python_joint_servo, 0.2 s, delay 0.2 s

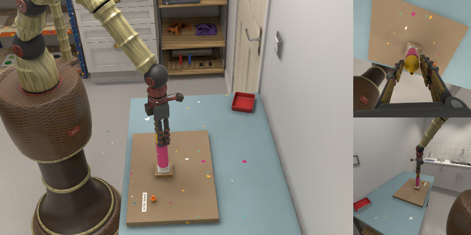R joints -11 25 26 88 0 42 128, 621 116 225, -1 0 -100, 89 -46 -1, 47. Torso joints 341. Base. Camera 1429 -667 1275, -52 56 -65, 76 65 -4
arm.servo_j([-0.192, 0.429, 0.447, 1.534, -0.001, 0.734, 2.241])
arm.gripper.move(0.047)
torso.move(0.341)
base.move(0.000, 0.000, 0.000)

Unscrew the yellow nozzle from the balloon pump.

arm.servo_j([-0.193, 0.426, 0.452, 1.534, -0.003, 0.730, 2.892])
arm.gripper.move(0.028)
